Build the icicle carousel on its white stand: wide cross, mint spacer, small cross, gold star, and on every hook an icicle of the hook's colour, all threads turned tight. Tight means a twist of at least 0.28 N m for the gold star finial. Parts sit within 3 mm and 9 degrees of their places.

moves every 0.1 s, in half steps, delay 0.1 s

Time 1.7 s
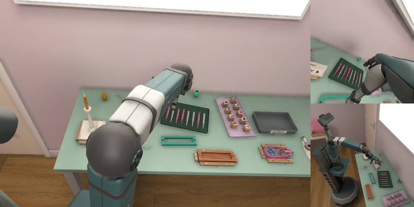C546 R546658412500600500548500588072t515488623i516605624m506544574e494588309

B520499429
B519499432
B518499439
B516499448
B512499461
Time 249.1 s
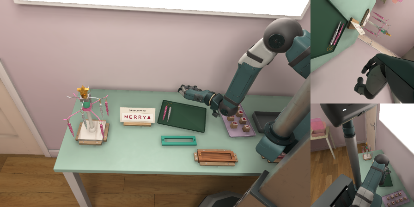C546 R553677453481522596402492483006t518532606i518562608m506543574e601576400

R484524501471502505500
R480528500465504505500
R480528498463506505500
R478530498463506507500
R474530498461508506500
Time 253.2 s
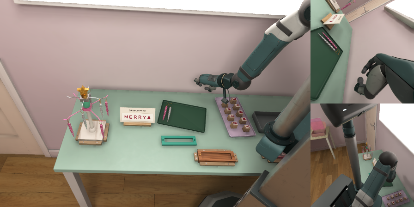C546 R574682459502588548413479544006t518532606i518562608m506543574e618557401

B512501547
R500500500 B516501558
R498500500 B518501565
B518501568
B518501568
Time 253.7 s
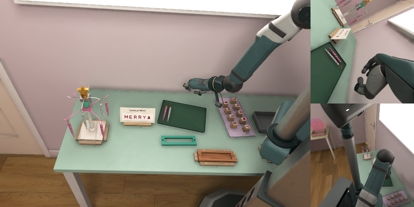C546 R556682447493588547406479525006t518532606i518562608m506543574e609557399

B517501563
B514501553
B511501540
B507500525
R502498500
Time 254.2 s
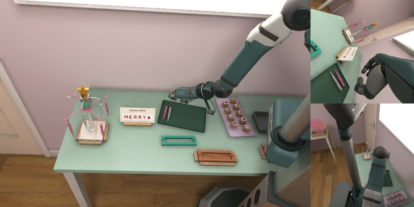C546 R540682432483588545402479506006t518532606i518562608m506543574e603557396

hold
R502500500
hold
hold
hold
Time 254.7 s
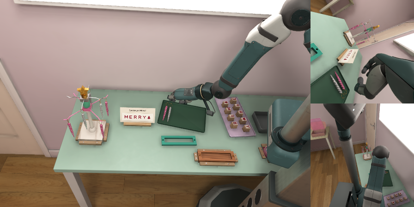C546 R540682432483588545402479505006t518532606i518562608m506543574e603557396

R500502502500500500500
R499512514500502500500
R497526530498506500500
R494540548496510500500
R490552559496512500500
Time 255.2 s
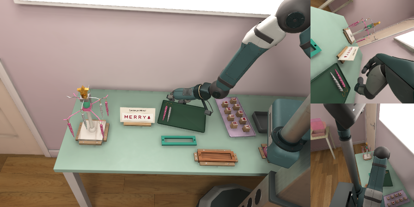C546 R539687438485589544403479510006t518532606i518562608m506543574e601562400

R492560568498512500500
R492562566498512500500
R496562544
R500560520500504500500
R501550506
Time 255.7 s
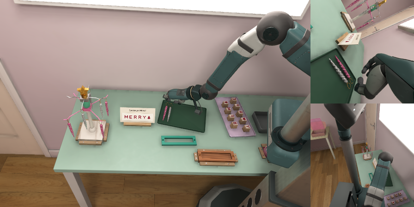C546 R538704451489590543404480518006t518532606i518562608m506543574e597578409

R500536502
R500518500
hold
hold
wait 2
R500514498
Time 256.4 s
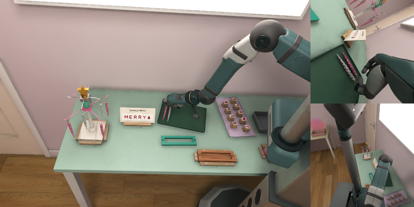C546 R537709451489590543404480518006t518532606i518562608m506543574e596583410

R500526498500502502500
R500528498
R500522500
R500520498500500500500
R500516500
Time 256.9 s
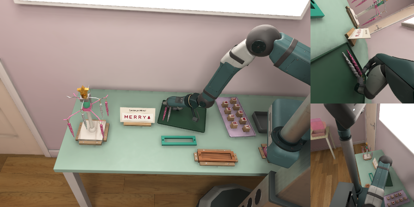C546 R537715451489590543404479519006t518532606i518562608m506543574e595589411

R500510500
hold
hold
hold
R500500500
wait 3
R500502500
hold
hold
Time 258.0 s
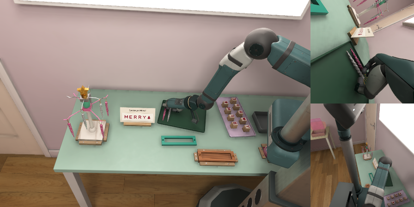C546 R537717451489590543404479519006t518532606i518562608m506543574e595590411

Rt500505500i501495500
hold
hold
Ri500495500
Rt500498499i500499499
Rt500499498i500498498m500500497
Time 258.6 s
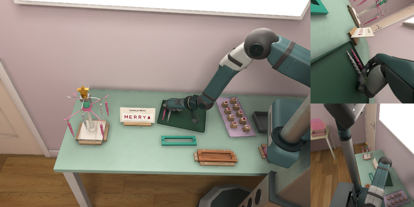C546 R537717451489590543404479519001t518535606i518558608m506543574e595590411

hold
Rt500502499i500497499m500500497
Ri500498500m500500497
Rm500500497
Rm500500497
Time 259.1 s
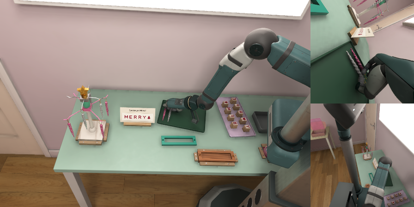C546 R537717451489590543404479519001t517535605i518557607m506544569e594590411

R502500500498500498500m500500497
R508498499497500494500
R514498497493500487500
R520498496492500483500
R524498496490500481500
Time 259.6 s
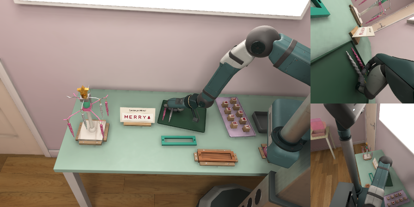C546 R540717450496592539403488519001t517535605i518557608m506544566e595587411

R522498496490500481500
R518500498492500483500t501502500i501497499
R510500499
R504500500498500498500
Rt500503499
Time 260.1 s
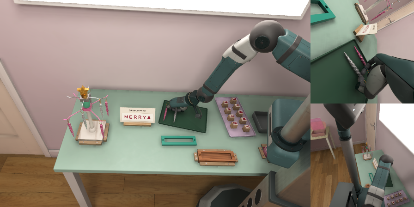C546 R545716450506594533402500520000t518535606i519557608m506544566e597584411

hold
Rt500502499i500498499
Rt500501500i500499500
Rt500499500i500501500
Rt500496500i500503500
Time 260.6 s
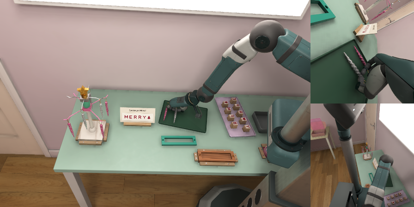C546 R545716450506594533402500520001t518535606i519557608m506544566e597584411

Ri500504500
Rt500498500i499504500m500500501
Rm500500504
Rm500500506
Rm500500506
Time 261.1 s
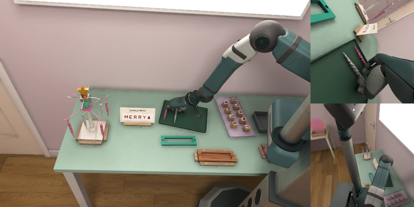C546 R545717450506594533402500520006t518532606i518562608m506543570e597584411

R502504500m500499503
R502506498m500500502
hold
Rm500501501
R500500500
Rm500500501
hold
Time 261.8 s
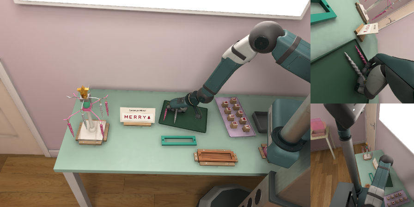C546 R545717449506594533402500520006t518532606i518562608m506543574e596585411

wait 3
R500502500
hold
R502502500
hold
Ri500501500
hold
Rt500504501i500496501
Ri500496501
Rt500504500i500496500
Rt500501500i500498500
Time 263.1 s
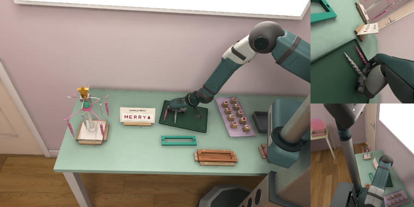C546 R545718449506594533402499520001t518535607i518559608m506543574e596585411

Rt500499499i500498499m500500499
Rt500501498i500497498m500500497
hold
Rt500503499i500497499m500500497
Rt500501500i500498500m500500497
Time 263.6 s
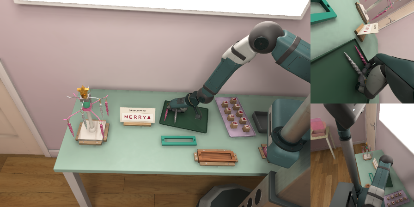C546 R545718449506594533402500520001t518535605i518558607m506543572e596585411

Ri500499500m500500497
hold
R500500500i500498500m500501498
R500488500t500502500
R500472500
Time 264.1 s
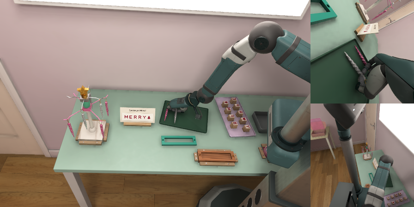C546 R545717449506594533402500520001t518535606i518558607m507544568e597584411

R502456500502498500500
R502444496504496498500
R505428486508488497500m500500501
R508416475516480498500
R513412467520474498500
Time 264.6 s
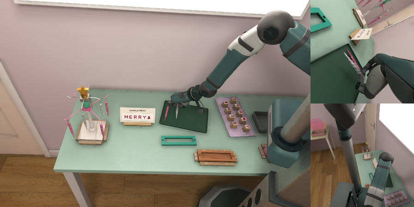C546 R545702448505592539401500513001t518535606i518558608m507544568e601569407

R515414463522472496500
R517416463524472496500i501497499
R517420467522474496500t501503499m500500499
R514434475518480496500i501496498
R510454483512486497500m500500498
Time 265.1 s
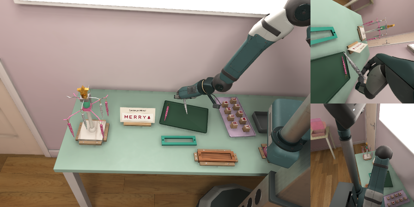C546 R549679439495582557401502488001t518535606i519558608m507544568e609551397

R503476490506492499500m500500498
Rt500502499i500498499m500500499
Rm500500501
hold
hold
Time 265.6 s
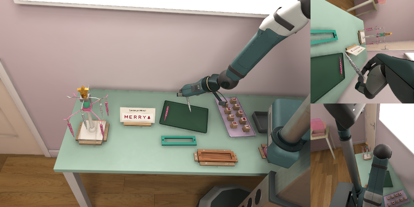C546 R550675437493579561401504484001t518535606i519558608m507544566e611548395

B497500498
B492500494
B487500488
B482500483
R502500500 B476501478
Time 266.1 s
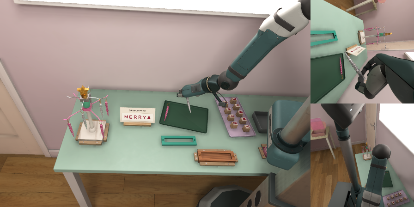C546 R550675435494579561401504486001t518535606i518558608m507544567e610548392

R502500500 B471501473
B466501470
B462501468
B457502463
B453502459
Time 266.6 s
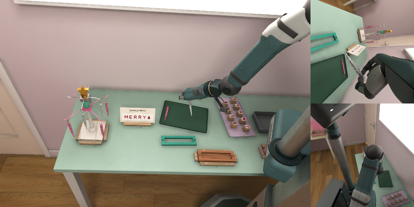C546 R553675430501579561400504496001t518535606i518558608m507544567e608548379

B449502457
R500500500500500500500 B445503455
B441503451
R502500502 B438503450
B435503447
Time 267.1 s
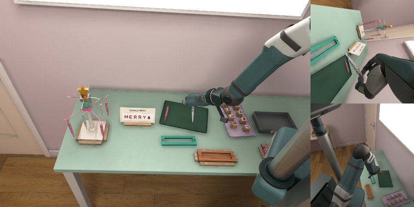C546 R557675420512579560401504514001t518535606i518558608m507544567e601548360

B433504444
B430504442
B429504442
B427504441
B427505440
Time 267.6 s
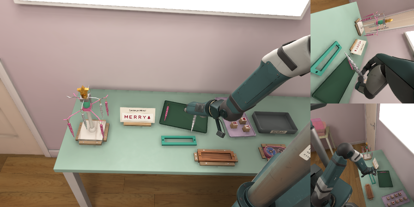C546 R558675407525579556406504535001t518535606i518558608m507544567e588548338

B426505440
B426505441
B426504441
B427504441
B427505441
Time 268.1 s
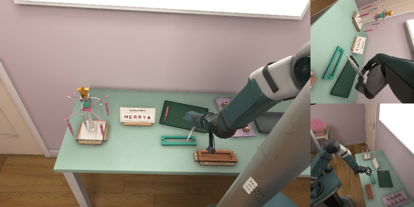C546 R556675392537579549417504556001t518535606i518558608m507544567e570548319

B428505441
B431504445
B434504447
B436504448
B438504450
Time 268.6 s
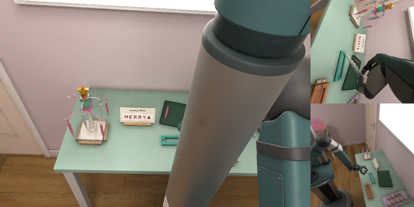C546 R552675380547579539432504573001t518535606i518558608m507544567e549548305

B441503453
B445503457
B449503460
B454502463
R500498500 B458502467
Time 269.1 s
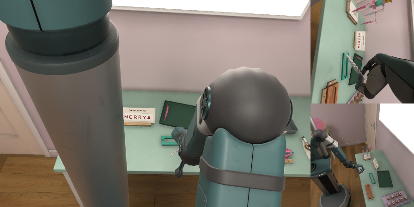C546 R546675370553579530446504584001t518535606i518558608m507544567e530548297

B462502471
R500500500 B466502476
B472501481
B477501486
R500500500 B482501489
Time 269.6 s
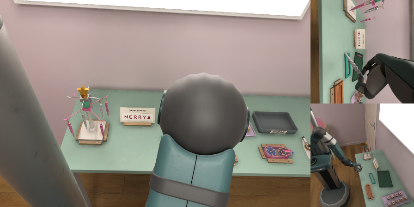C546 R541675365556579525455504589001t518535606i518558608m507544567e519548295

B487501492
B493501496
B496501498
B494501499
B486501498
